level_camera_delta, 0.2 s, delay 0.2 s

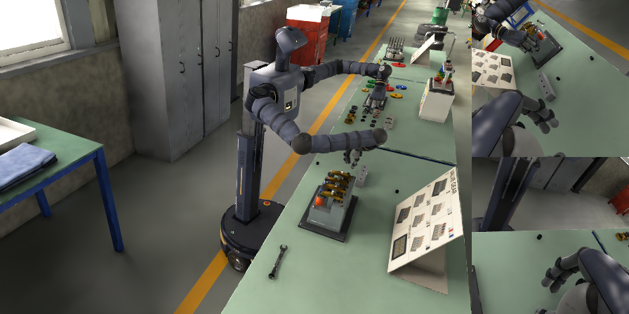R 555 834 1316, -3 100 -1, -26 0 97, 26, tips 15 26 124, 23 67 126, 6 67 125, -10 40 66, -21 39 60. L 764 735 1717, 0 100 0, 46 0 89, 32, tips 15 -23 124, 24 -71 126, 6 -71 125, -10 -40 66, -22 -39 59. Base. Camera 1823, 1 53 85, 100 -3 0

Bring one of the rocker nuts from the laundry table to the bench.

R535553580501461498501t500500500i500500500m500500500r500500500l500500500 L500500500500500500501t500501500i500499500m500500500r500500500l501500500 B500500500
